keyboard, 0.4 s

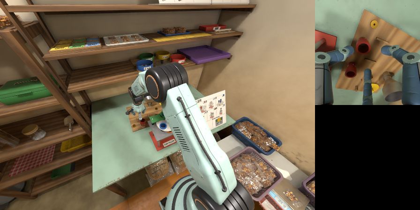R -142 628 535, -6 99 11, -30 -12 95, 62, tips 0 -39 146, 34 20 147, -33 20 147. Base. Head -24 44. Camera 1576, 0 70 72, 100 0 0

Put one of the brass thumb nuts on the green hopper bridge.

> a41 f57 s8 k4 q14 l3
